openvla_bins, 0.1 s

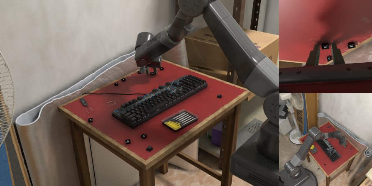R 58 -101 1574, 15 48 86, -97 -7 22, 27. Base. Camera 710, -5 -87 -49

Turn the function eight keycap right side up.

128 128 128 128 128 128 63 128 128 128
